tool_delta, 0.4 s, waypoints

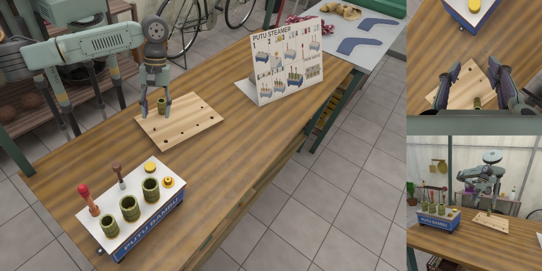R -111 579 605, 0 94 -33, -100 0 2, 57. Base. Camera 781, 5 75 66, 100 -7 0

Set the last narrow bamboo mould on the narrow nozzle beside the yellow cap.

R335511498501499496500 B500500500
